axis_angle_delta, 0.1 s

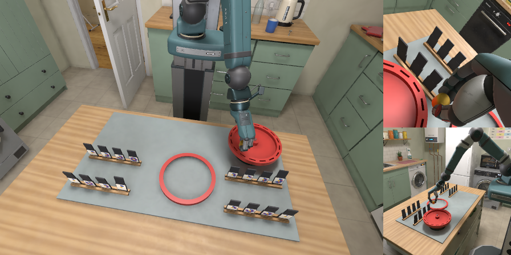R 543 273 961, -13 10 -99, 96 26 -10, 17, tips 15 30 124, 21 63 125, 4 61 126. Base. Camera 1002 129 1479, -69 -7 -72, -15 99 5

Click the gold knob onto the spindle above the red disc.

position: -4.3 3.6 0.4; rotation: 0.00 0.04 1.00 5.4; gripper: 0.2; thumb: 0.1 1.4 -0.4; index: -0.1 -0.9 -0.3; middle: 0.0 -0.6 -0.2
base: 0.0 0.0 0.0
